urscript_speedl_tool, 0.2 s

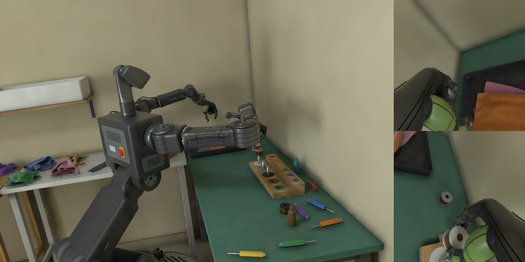R 218 552 1506, 1 100 0, 51 0 86, 34, tips 15 20 124, 24 68 125, 7 70 125, -10 43 56, -22 42 51. L 26 515 1955, 5 100 -1, -84 4 -54, 25, tips 15 -19 124, 15 -75 125, 6 -43 74, -10 -40 66, -21 -39 60. Base. Camera 663, -4 29 96, 99 12 0

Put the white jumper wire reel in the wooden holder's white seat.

speedl(in_tool([-0.073, -0.080, -0.012, 0.03, -0.02, 0.02]), a=5) # right
rq_move(204) # right
set_thumb([0.000, 0.000, 0.000]) # right
set_index([0.000, 0.000, 0.000]) # right
set_middle([0.000, 0.000, 0.000]) # right
set_ring([0.000, 0.000, 0.000]) # right
set_little([0.000, 0.000, 0.000]) # right
speedl(in_tool([0.002, 0.000, 0.000, 0.00, 0.00, 0.00]), a=5) # left
rq_move(189) # left
set_thumb([0.000, 0.000, 0.000]) # left
set_index([0.000, 0.000, 0.000]) # left
set_middle([0.000, 0.000, 0.000]) # left
set_ring([0.000, 0.000, 0.000]) # left
set_little([0.000, 0.000, 0.000]) # left
set_base([0.000, 0.000, 0.00])
